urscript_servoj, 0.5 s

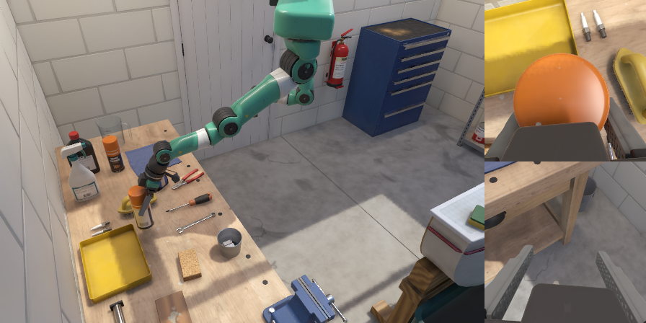R joints 0 -15 109 0 -53 0, 352 -200 99, 66 0 -75, 0 -100 0, 80. L joints 31 50 31 0 -53 0, 512 505 150, 40 24 -88, 51 -86 0, 65. Torso joints 484. Base. Camera -6 1294 1038, 14 -77 -62, -98 -18 0
servoj([-0.0031, -0.2554, 1.8997, -0.0046, -0.9286, 0.0012]) # right
rq_move(0) # right
servoj([0.5373, 0.8809, 0.5397, 0.0003, -0.9302, -0.0033]) # left
rq_move(47) # left
set_torso([0.484])
set_base([0.000, 0.000, 0.0000])

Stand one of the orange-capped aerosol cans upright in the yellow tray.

servoj([-0.0159, -0.2536, 1.8960, -0.0129, -0.9265, 0.0174]) # right
servoj([0.5415, 0.8993, 0.5086, 0.0008, -0.9155, -0.0079]) # left
rq_move(78) # left
set_base([0.003, 0.013, 0.0015])
